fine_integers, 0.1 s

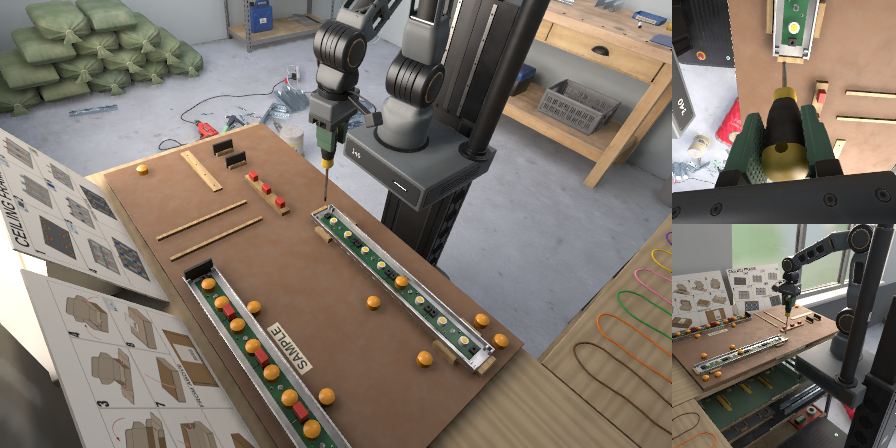R 382 65 228, 0 0 -100, 96 26 0, 31. Base. Camera 850 581 680, -50 -50 -71, -77 64 9
38203,6480,22848,19055,24974,-39,3083,0,0,0

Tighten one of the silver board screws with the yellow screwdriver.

38545,8804,23126,13289,28463,-52,2147,-1,0,2
